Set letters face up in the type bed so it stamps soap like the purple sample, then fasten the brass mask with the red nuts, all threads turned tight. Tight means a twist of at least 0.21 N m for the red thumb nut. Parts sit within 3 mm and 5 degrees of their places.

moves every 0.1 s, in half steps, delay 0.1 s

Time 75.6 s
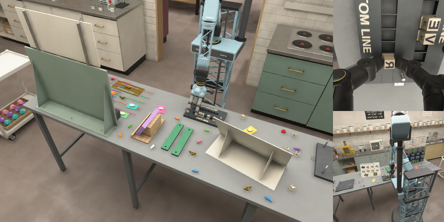C542 R554788588496600493454492412016t500480675i530595677m500519678r470600674e566607621

Rt500491502i500522486m500503501r500518487
R500502502t500492502i500515489r500512491
R500500502t500493502i500509492r500508493
R500492502t500493502i500508493m500499500r500505496
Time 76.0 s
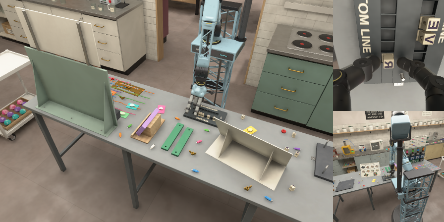C542 R554788588496600493454492412027t500474675i530617664m500525678r470619662e566607621

R502478502i500505496r500502498
R491456504t500501501i500505496r500505496
R475436511t500505500r500503497
R446436523500498500500
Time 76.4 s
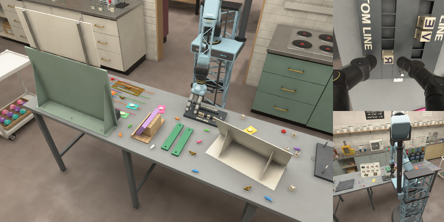C542 R553783589496600493454491412032t500468677i530623658m500524678r470623659e566603626

R415452535500494498500t500504499e453464559
R395470541500492498500i500502498e445480546
R393484541500492500500e444490535
R395492541500490500500e443498529
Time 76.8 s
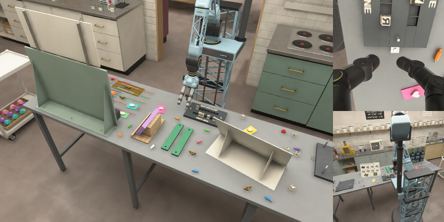C542 R537772595496600492457491410027t500473676i530623659m500524678r470625657e558595638

R395496543500488500500e442502524
R393498543500490500500e437504528
R393500543502490500500e429508534
R393500543502490500500e428510540
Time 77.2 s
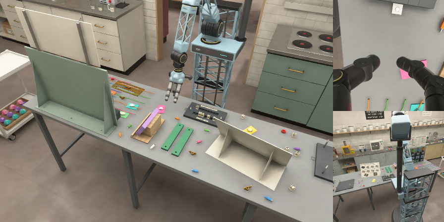C542 R514771604497600491464491407026t500474676i530623659m500524678r470625657e545595645

R388498544500488502500e430510542
R386498545500488502500
R381498548500488500500
R377500550500488500500
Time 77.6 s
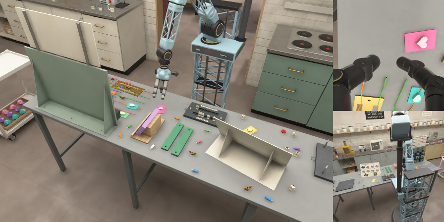C542 R490770614497600492473491404026t500474676i530623659m500524678r470625657e529597654

R373498551500488500500
R375498551500488500500
R373498551500488502500
R373500551500488502500
